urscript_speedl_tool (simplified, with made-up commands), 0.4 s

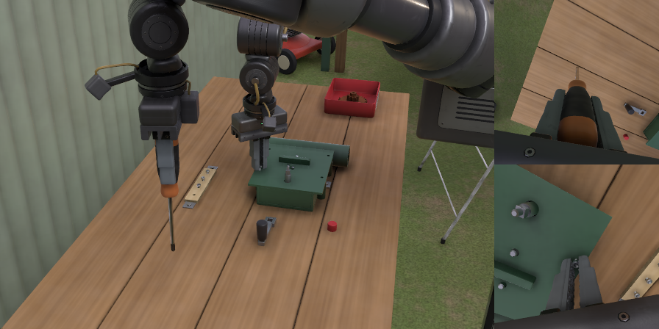R 20 654 1165, 0 100 0, -90 0 -43, 8. L -114 428 748, 0 100 0, 3 0 100, 29. Base. Camera 721, -1 49 87, 100 1 0

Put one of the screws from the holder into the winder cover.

right: speedl(in_tool([0.001, -0.004, 0.008, 0.00, -0.01, 1.27]), a=5)
right: rq_move(255)
left: speedl(in_tool([0.000, 0.000, 0.000, 0.00, 0.00, 0.00]), a=5)
left: rq_move(254)
set_base([0.000, 0.000, 0.000])
